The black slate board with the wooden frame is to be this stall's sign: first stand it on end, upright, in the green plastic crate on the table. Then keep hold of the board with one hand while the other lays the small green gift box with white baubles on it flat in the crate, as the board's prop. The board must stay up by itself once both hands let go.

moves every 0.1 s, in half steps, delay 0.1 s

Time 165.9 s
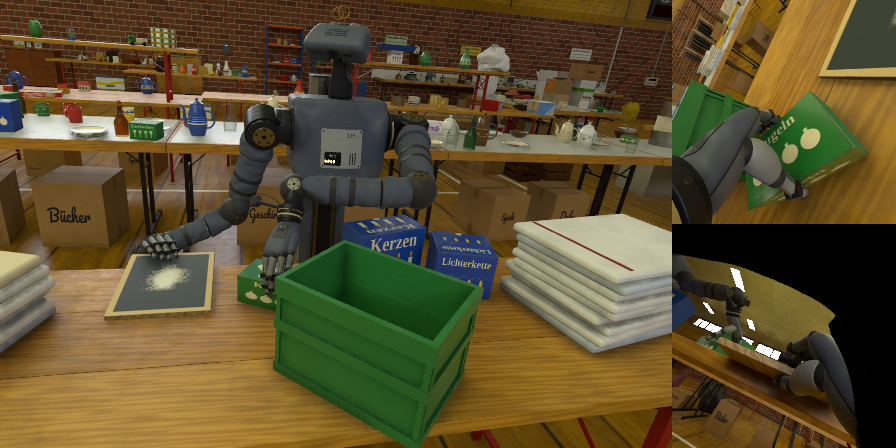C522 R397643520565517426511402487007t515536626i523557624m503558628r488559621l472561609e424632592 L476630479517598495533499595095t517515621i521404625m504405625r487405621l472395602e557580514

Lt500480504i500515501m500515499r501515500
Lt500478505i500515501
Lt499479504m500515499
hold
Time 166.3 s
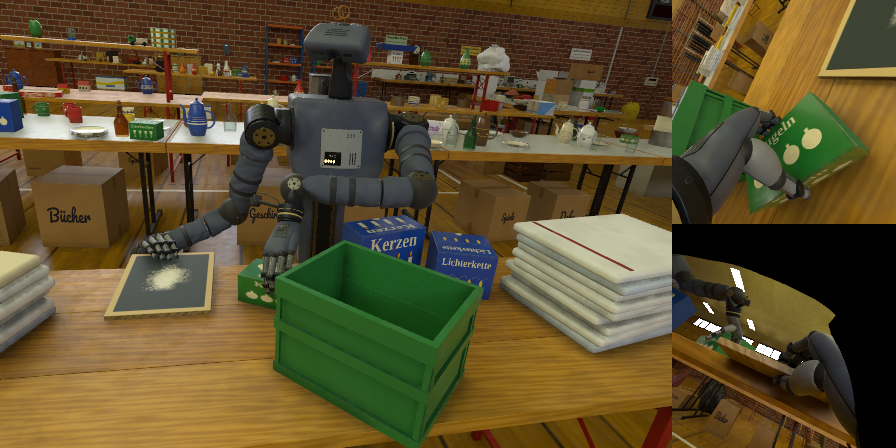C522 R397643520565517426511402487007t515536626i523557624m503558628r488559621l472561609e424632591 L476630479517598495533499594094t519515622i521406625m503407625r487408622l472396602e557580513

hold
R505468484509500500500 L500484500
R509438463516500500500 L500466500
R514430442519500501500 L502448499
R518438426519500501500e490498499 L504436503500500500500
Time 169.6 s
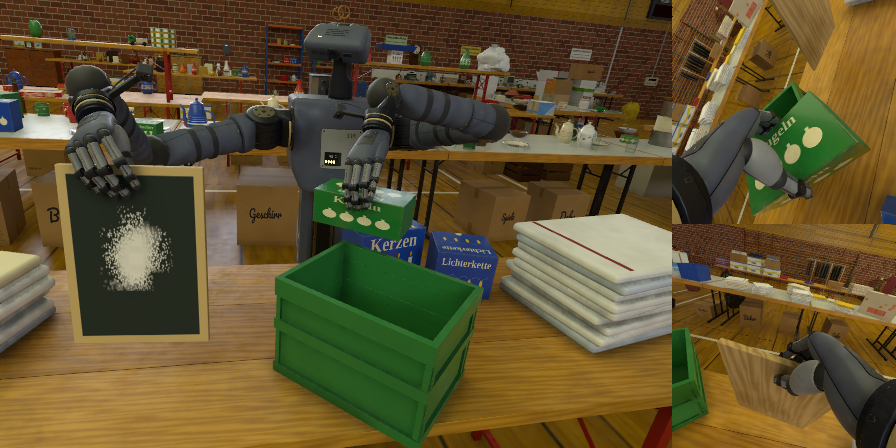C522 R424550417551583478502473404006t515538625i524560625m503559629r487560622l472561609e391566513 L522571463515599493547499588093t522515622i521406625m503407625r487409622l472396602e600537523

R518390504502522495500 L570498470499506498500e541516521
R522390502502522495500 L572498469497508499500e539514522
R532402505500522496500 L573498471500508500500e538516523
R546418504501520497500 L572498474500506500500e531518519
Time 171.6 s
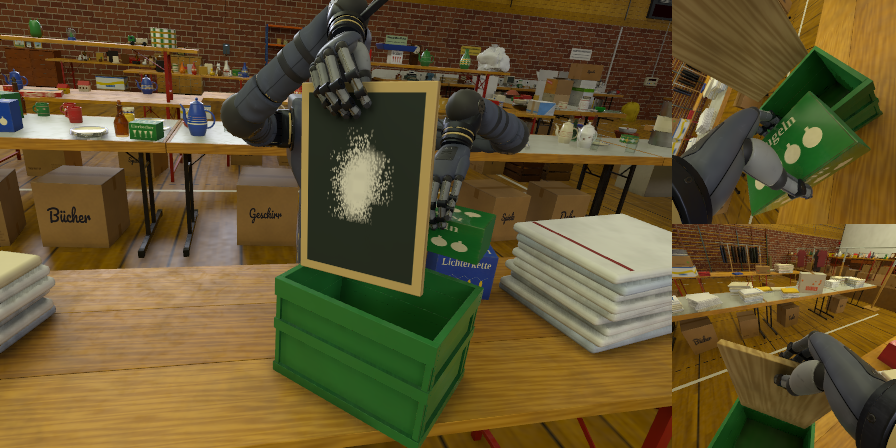C522 R517519415540579453442482421006t515538625i524560625m503559629r487560622l472561609e458536490 L554572449514599491557499582093t522515622i521406625m503407625r487409622l472396602e613544531

R495498503499502498500
R491496500
hold
hold
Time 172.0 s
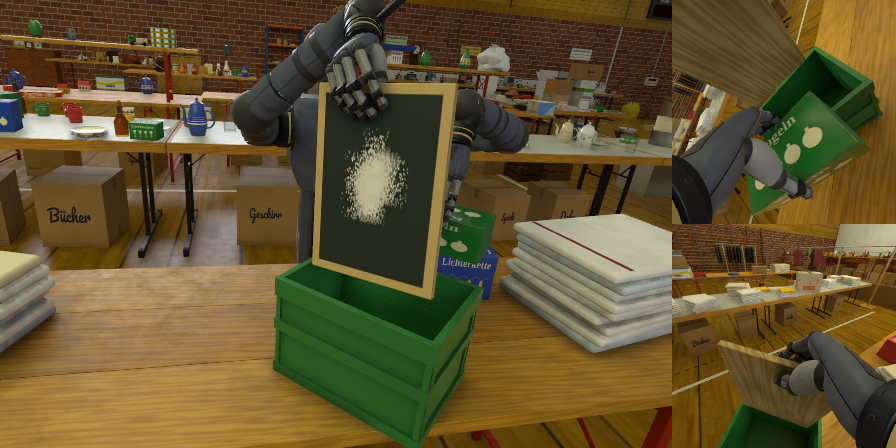C522 R517519415539579452441482422006t515538625i524559625m503559629r487560622l472561609e458536490 L554572449515599491557499582093t522515622i521406625m503407625r487409622l472396602e613544531

hold
L500494504
L500492504
hold
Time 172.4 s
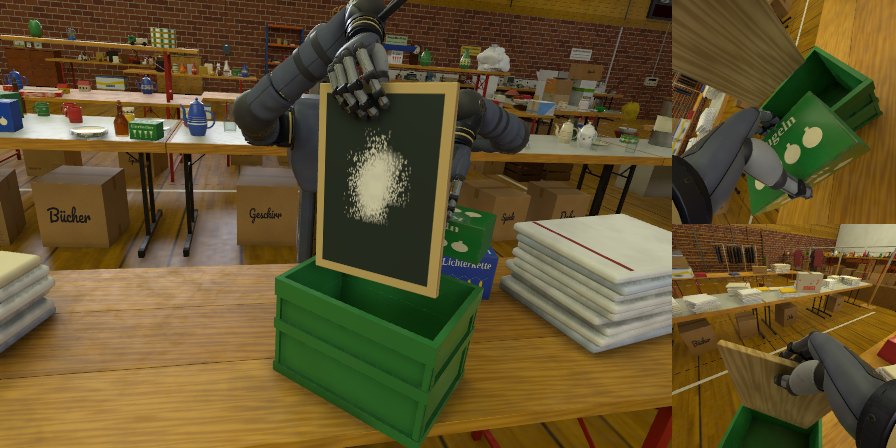C522 R517519415539579452441482421006t515538625i524560625m503559629r487560622l472561609e458536490 L554572449514599491557499582093t522515622i521406625m503407625r487409622l472396602e613544531

hold
hold
hold
R506534494508498507500
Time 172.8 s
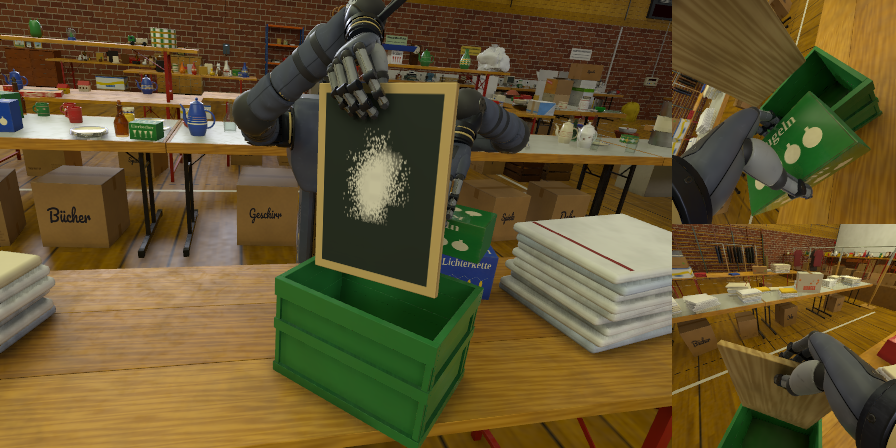C522 R518519415539579452441482421006t515538625i524560625m503559629r487560622l472561609e458536490 L554572450514599491557499582093t522515622i521406625m503407625r487409622l472396602e613544531

R510572485517496514500
R500592484514498508500
R483592486507500501500
R474594487503500498500e461564487
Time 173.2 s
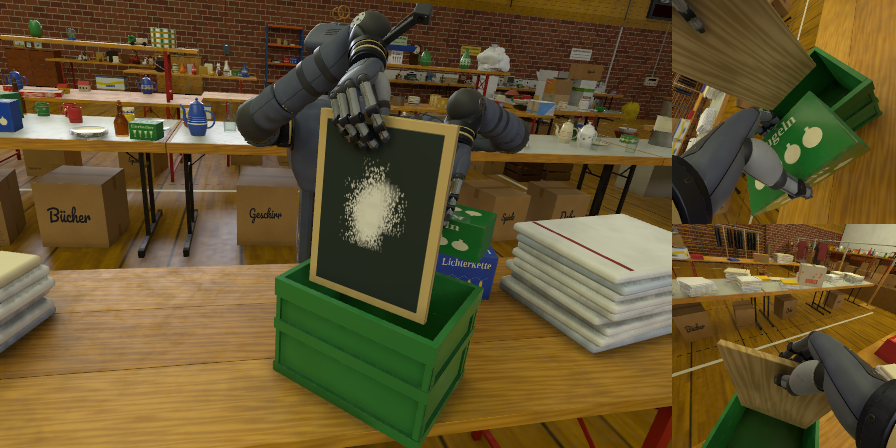C522 R518535412535585461443486419006t515538625i524559625m503559629r487560622l472561609e457545488 L555572449514599491557499582093t522515622i521406625m503407625r487409622l472396602e613544531

R474592487503500498500e459558493 L496494505
R479590487503500498500
R484590484503500498500
R486592483
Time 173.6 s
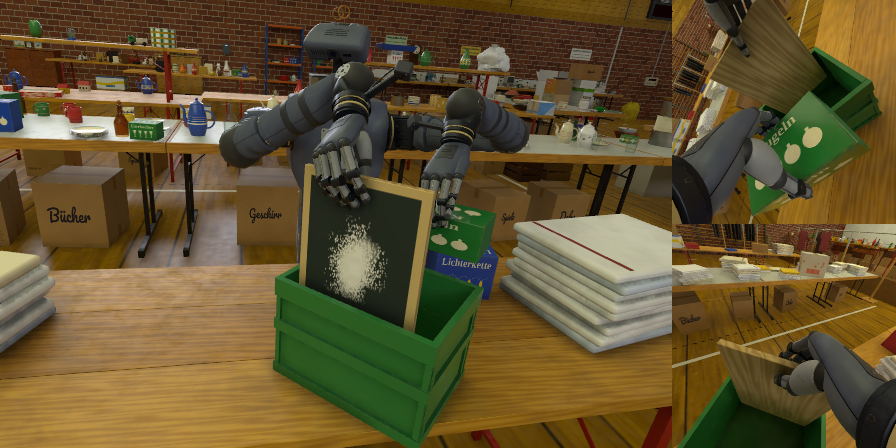C522 R513557408536586463443489419006t515538625i524559625m503559629r487560622l472561609e450559487 L554572450515599491557499582093t522515622i521406625m503407625r487409622l472396602e613544531

R484588484502500499500
R486566492
R493540499
R499516503e492508502
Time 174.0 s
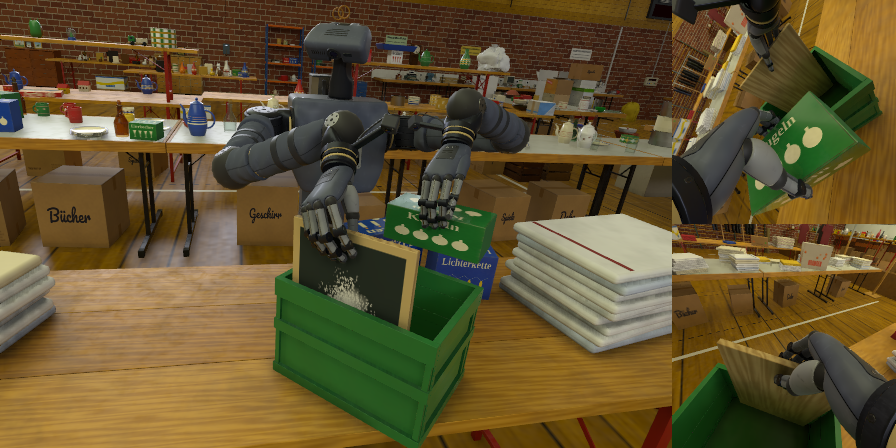C522 R510575405537586464443491419006t515538625i524559625m503559629r487560622l472561609e447568487 L554572449515599491557499582093t522515622i521406625m503407625r487409622l472396602e613544531

Re496498500
R498504501502500499500
hold
L497494499
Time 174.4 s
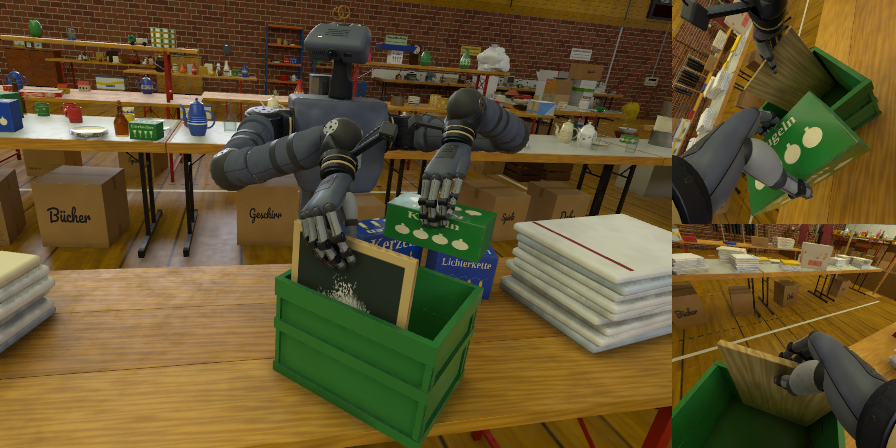C522 R510575405537586464443491418006t515538625i524559625m503559629r487560622l472561609e446568487 L555572450514599491557499582093t522515622i521406625m503407625r487409622l472396602e613544531

L498478501
L497466499
L487474484
L473494464
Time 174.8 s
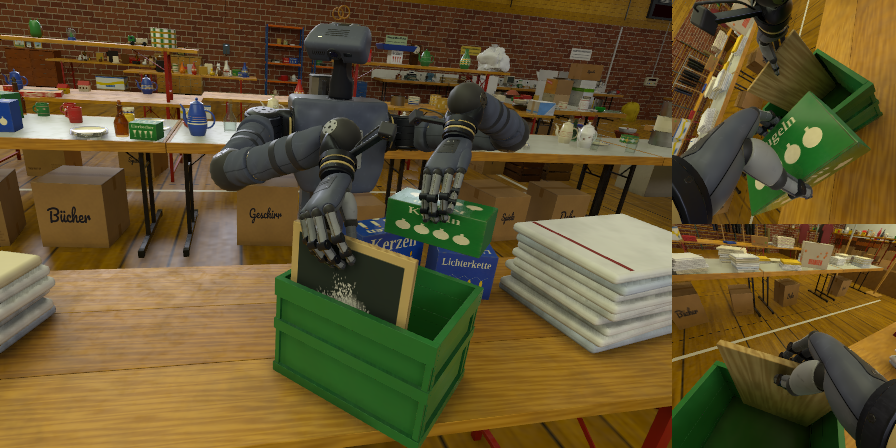C522 R510575405537586464443491418006t515538625i524559625m503559629r487560622l472561609e446568487 L554568449514599491557499582093t522515622i521406625m503407625r487409622l472396602e611542529

L459512447500502500500
L452522438499504498500
L449518432499504498500
L449512430
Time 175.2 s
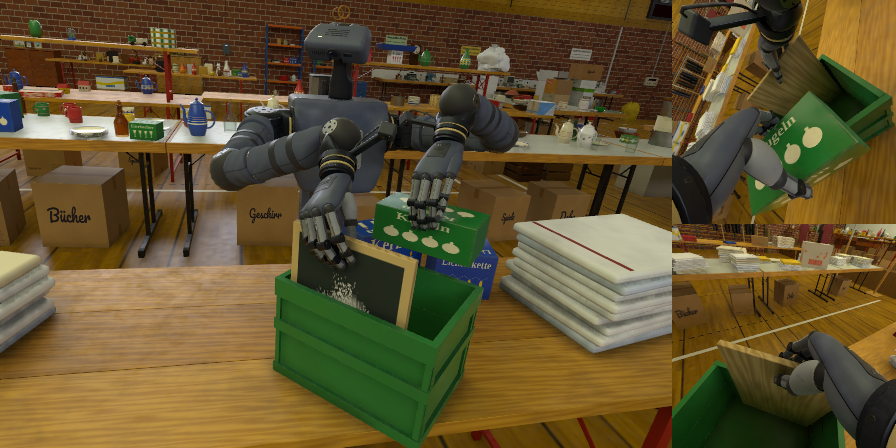C522 R510575405537586464443491419006t515538625i524559625m503559629r487560622l472561609e446568487 L545571437515599491559499581093t522515622i521406625m503407625r487409622l472396602e597543520

L447508429498502501500
L450504434498504501500
L469500460
L490496487
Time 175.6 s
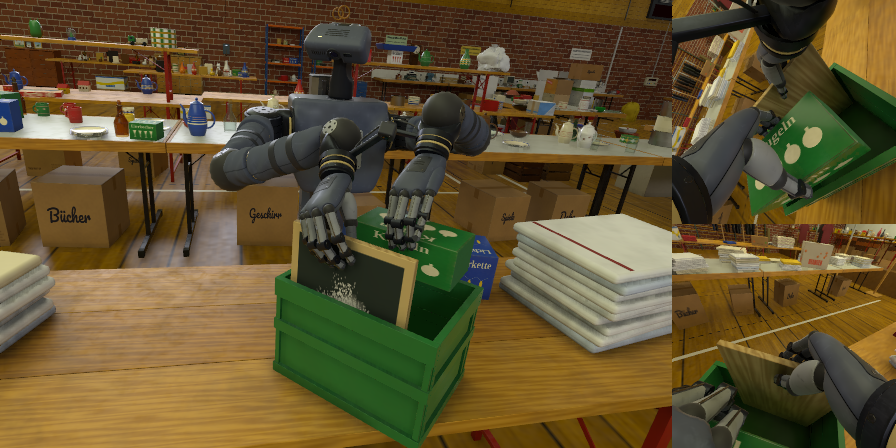C522 R510575405538585464443491418006t515538625i524559625m503559629r487560622l472561609e446568487 L534573422514599491560499580093t522515622i521406625m503407625r487409622l472396602e578544513

R502502503
hold
L498496501499500498500
hold
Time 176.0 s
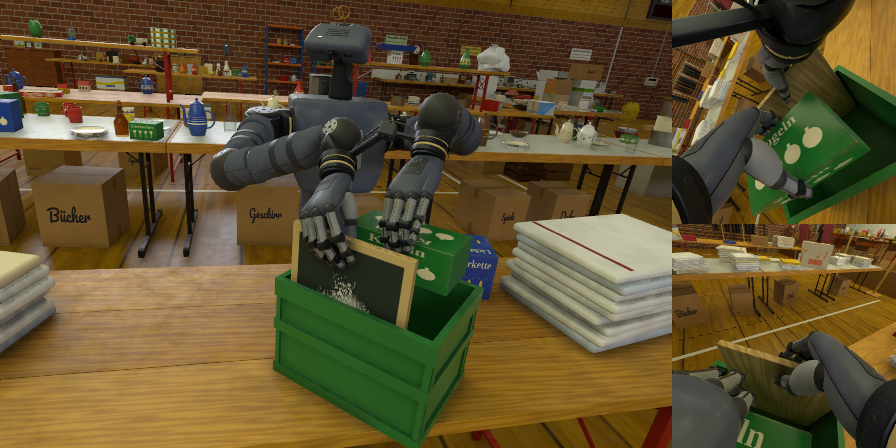C522 R510575405537586464443491418006t515538625i524559625m503559629r487560622l472561609e446568487 L534573422514599490560499580093t522515622i521406625m503407625r487409622l472396602e578544513

L495518498
L488554495e501524497
L483580491500502500500e498536497
L481586490e493542495
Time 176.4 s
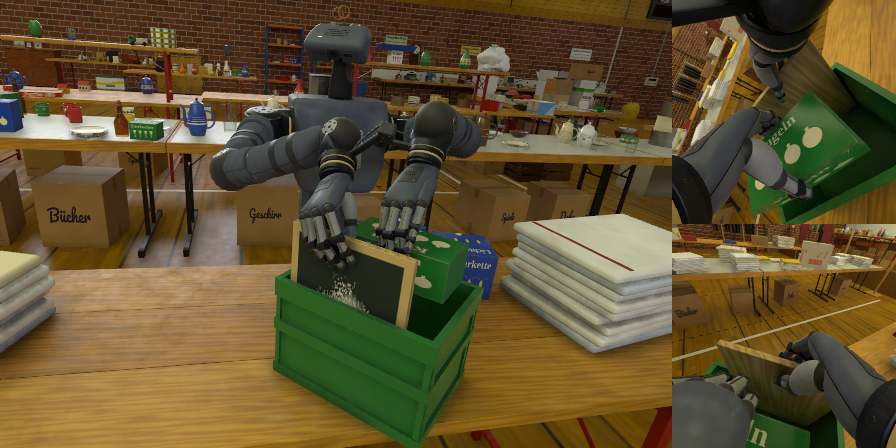C522 R510575405537586464443491418006t515538625i524559625m503559629r487560622l472561609e446568487 L532581421514598490561499580093t522515622i521406625m503407625r487409622l472396602e577549513

L481586490e489542497
L486586492
L492586493
L494586494
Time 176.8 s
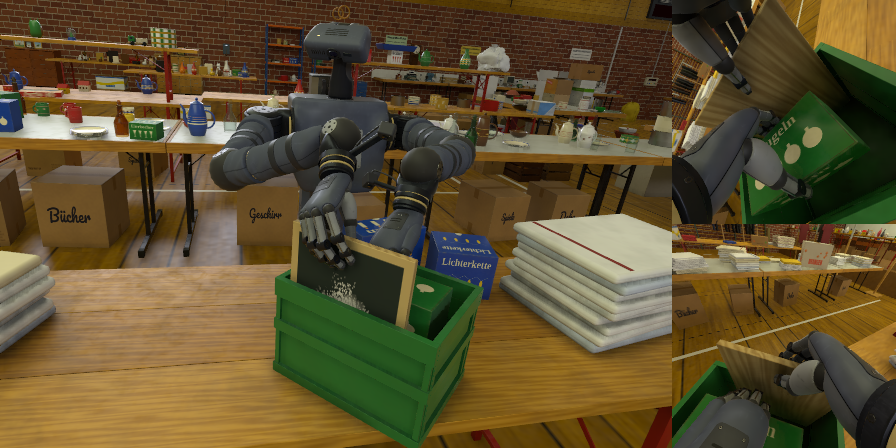C522 R510575405537586464443491418006t515538625i524559625m503559629r487560622l472561609e446568487 L529601419514598490561499579093t522515622i521406625m503407625r487409622l472396602e574559512

L494586494
L493588492
L494574494
L498552497
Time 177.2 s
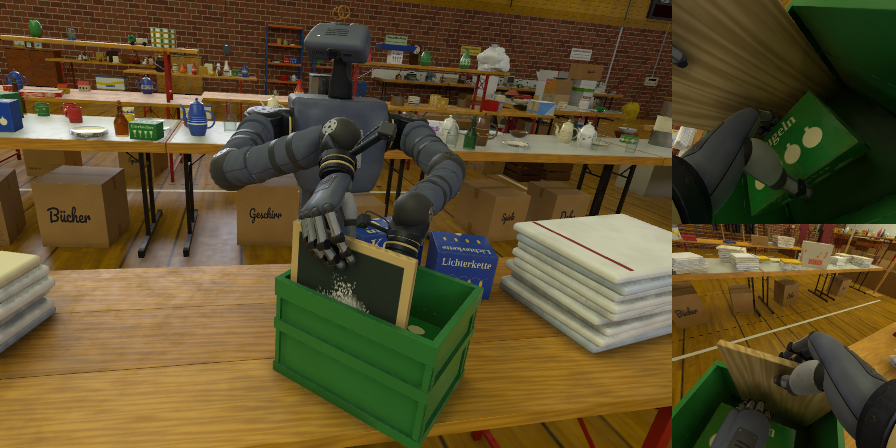C522 R510575405537586464443491418006t515538625i524559625m503559629r487560622l472561609e446568487 L528622417514598490561499579093t522515622i521406625m503407625r487409622l472396602e569569512

L497528499
hold
L498498501500502500500
hold
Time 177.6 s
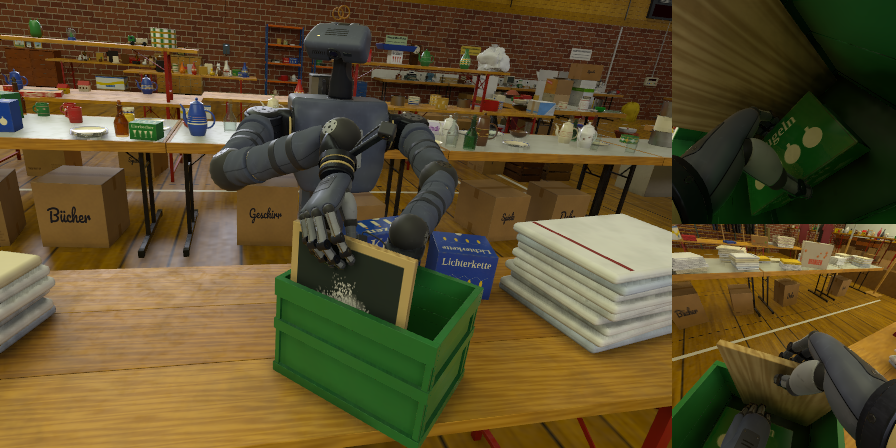C522 R510575405537586464443491418006t515538625i524559625m503559629r487560622l472561609e446568487 L527627417514598490561499579093t522515622i521406625m503407625r487409622l472396602e568571512

hold
hold
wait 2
L499496498
hold
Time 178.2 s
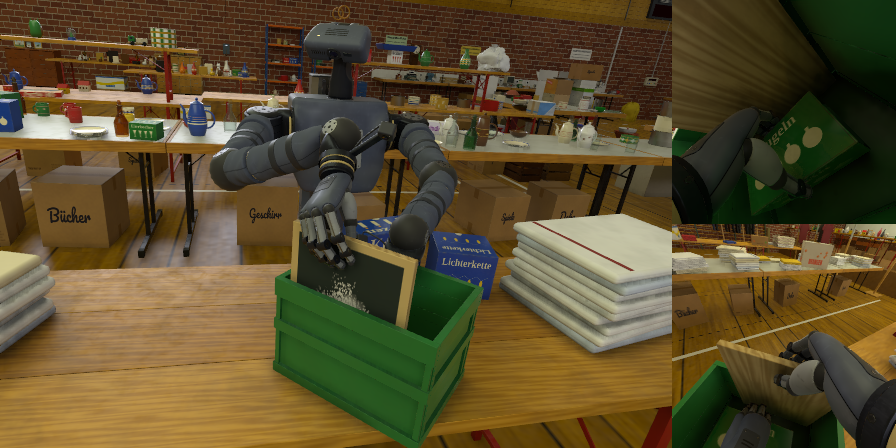C522 R510575405537586464443491418006t515538625i524559625m503559629r487560622l472561609e446568487 L527627416514598490562499579093t522515622i521406625m503407625r487409622l472396602e567571512

hold
hold
L500498500t496485503i500511501m500511499r501509500
Lt499495502i500504501m500504500r500503500
L498496501t500501499i500499500m500499500r500499500l500499500
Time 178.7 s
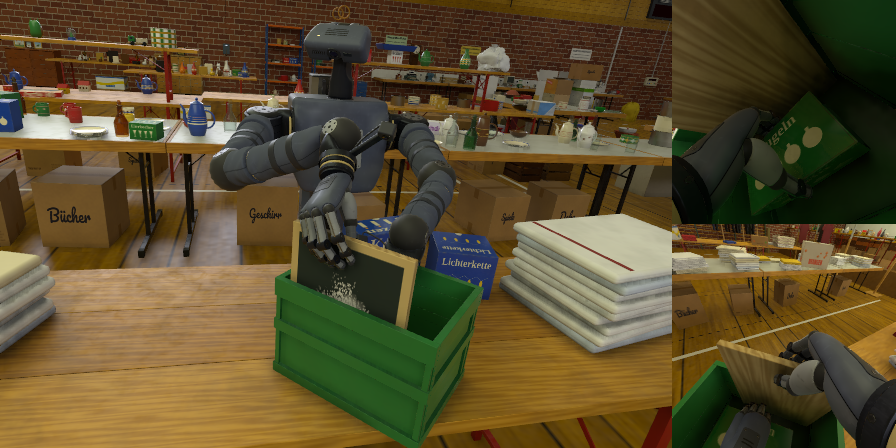C522 R510575405537586464443491418006t515538625i524559625m503559629r487560622l472561609e446568487 L527628416514598490562499579095t523515622i521405625m503407625r487408622l472396602e567571512

L500492500498498501500t499502499i500498500m500498500r500498500l500498499
L500486500493496504500t499502499i500497500m500497500r500497500l500496497
L499484503490496508500t500503498i500496500m500496500r500496500l500494496e544492505
L499482503489496509500t496503497i500493499m500488499r500487500l500497498
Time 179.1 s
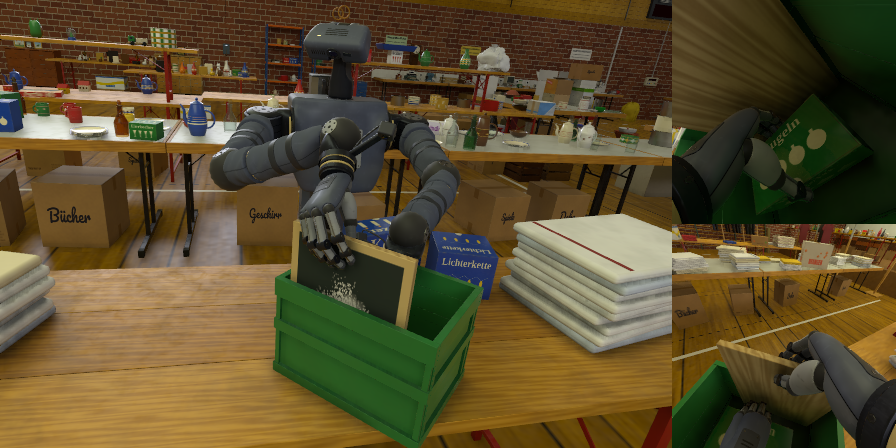C522 R510575405537586464443491418006t515538625i524559625m503559629r487560622l472561609e446568487 L527625416511598486560505580096t523519620i521401625m503403625r487405622l473394601e572570512

L498484501489496509500t496501499i500493499m501489500l499498499
L498490501492498507500t497498501i500494499m501493500r501492499l500503502
L498498501497498504500t499496503l500503502
Lt497493504m500498500
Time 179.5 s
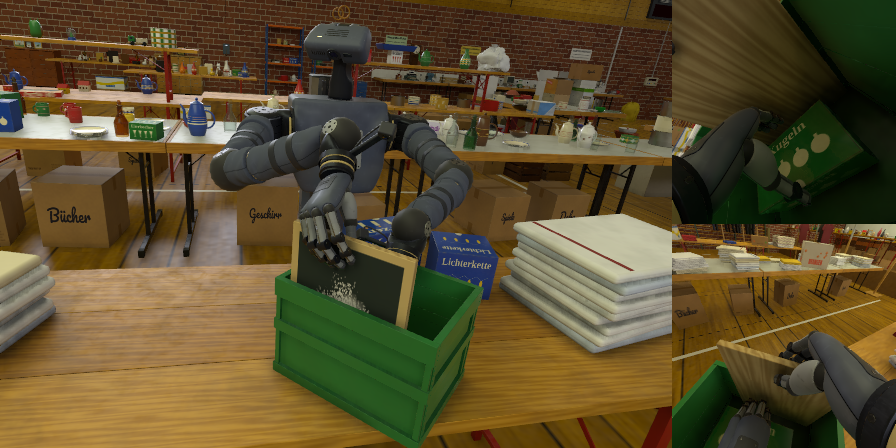C522 R510575405537586464443491418006t515538625i524559625m503559629r487560622l472561609e446568487 L527622416507598480558512581096t519519620i521393624m504394625r487393621l472394601e578570513

Lt497494503r500499500
Lt497495502i500504501m500504500r500505500l500503502
L498500497498502501500m500505500r500505500l500504502
L497498495497502502500
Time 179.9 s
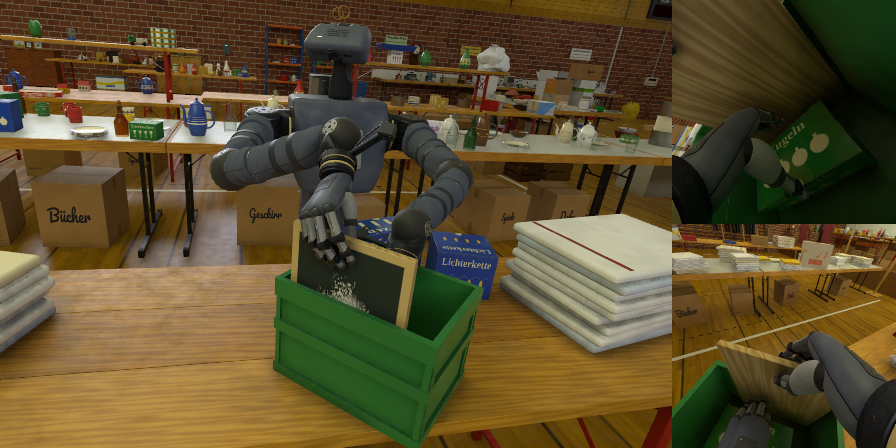C522 R510575405537586464443491418006t515538625i524559625m503559629r487560622l472561609e446568487 L526622416507598480558513581096t516516622i521397625m504397625r488397621l472397603e578570513

L495498496495502503500t499494502i500504501m500501500r500504500l500504502
L495498496t500482504i499510502m500503500r500505500l500504502
L497500495498500501500t500469506i499516503m500506501
L496500493498500501500t501462504i499518503m500507501
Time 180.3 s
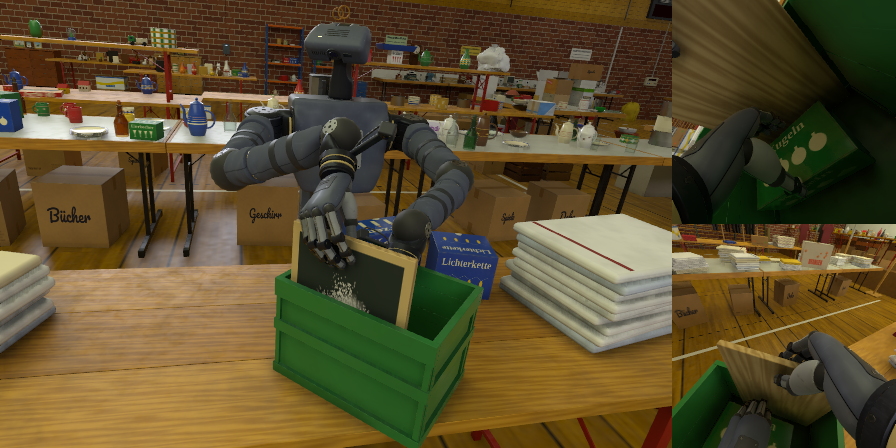C522 R510575405537586464443491418006t515538625i524559625m503559629r487560622l472561609e446568487 L526622415505597477558516580084t515503625i521407627m504401626r488402621l472402605e578571513

L494500494t500505499i500492499m500497500r500496500l500497499
L494500494t500517496
Rt498510495r500498500 Lt500519496
Rt499514493r500496499 Lt500507499m500493499
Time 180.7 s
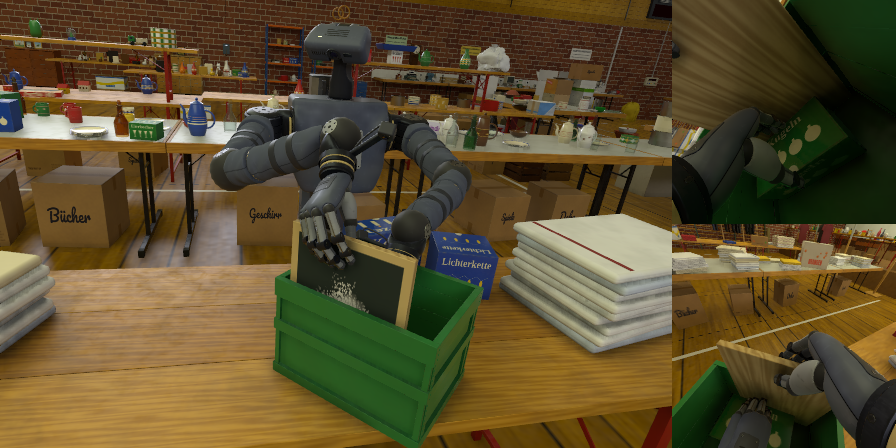C522 R510575405537586464443491419006t515538625i524559625m503559629r487560622l472561609e446568487 L525622414505597477558516580091t515508624i521400626m504405626r488399621l472399604e577571513

Rt500517491r500495499 Lm500492498
Rt501524488 L498500497500500500500t500497501m500490498
R501504502t501521491i498489496m501493497r500498499 L499496498t500499500i500498499m500487498r499497500l500499499
Rt500507498i499496499m500498499r500499500 L501468502m500486498
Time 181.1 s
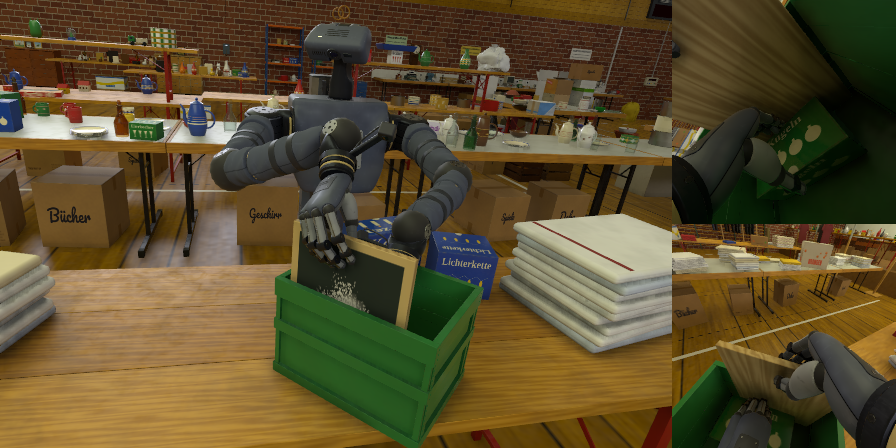C522 R510575405537586464443491419006t515536624i524558624m503557628r487558622l472561609e446568487 L526622415505597476558517580092t515509624i521399626m504404626r488398622l472399604e577571513

R501502502t500499501i500501500m500501500r500501500l500501500 L503434505m499485498
Rt500497501i500502500m500502500r500503500l500503500 L510408506m499486497l500500501
R501500502t500496501i500503500m500503500r500504500l500504500 L515400503m499488497l500501501
R499496503t500496500i500503500m500504500r500504500l500505500 L519396501l500500501e517444502
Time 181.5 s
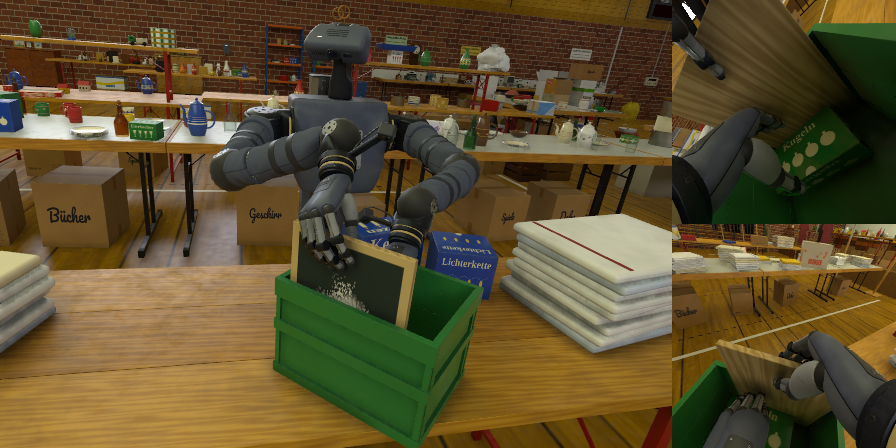C522 R510576405537586464443491419013t515533625i524561625m503561628r487561622l472563610e446568487 L528605416505597476558517580096t515509624i521402626m504393624r487396622l472399604e582563513

R496488505t500489500i500513500m501514498r500510500l501509500 L521398504r501500500l500499500e515444503
R488470511t500482500i499521500m501515497r501512500l499516500 L523404512m500499500e519452505
R481454520t500480499i498523500m501516497r501517500l499517500 L524416523m500507502e529458511
R476448523i498512500m500513499l500512500 L530440550m500508502e558470523
